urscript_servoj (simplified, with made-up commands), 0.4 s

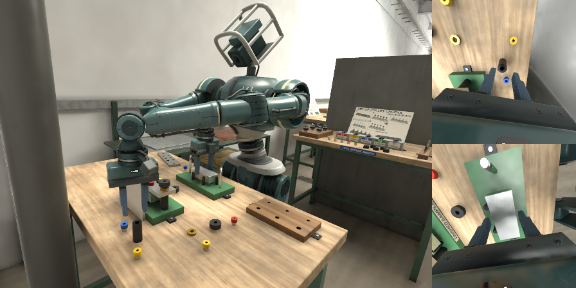R joints 75 16 -91 125 -106 94 18, 270 -6 72, 1 0 -100, -100 0 -1, 60. L joints 90 11 -103 40 -79 82 -77, 628 145 95, -1 0 -100, 97 -26 -1, 36. Torso joints 428. Base. Camera 854 651 402, -68 -69 -25, -72 69 5
right: servoj([1.3042, 0.2872, -1.5847, 2.1794, -1.8423, 1.6453, 0.3103])
right: rq_move(117)
left: servoj([1.5785, 0.1879, -1.8028, 0.6939, -1.3871, 1.4377, -1.3401])
left: rq_move(172)
set_torso([0.428])
set_base([0.000, 0.000, 0.0000])

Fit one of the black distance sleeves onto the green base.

right: servoj([1.3620, 0.5444, -1.5086, 2.1794, -1.7544, 1.6341, 0.0499])
right: rq_move(172)
left: servoj([1.5787, 0.1887, -1.8028, 0.6948, -1.3871, 1.4376, -1.3400])
set_base([0.000, 0.000, 0.0001])
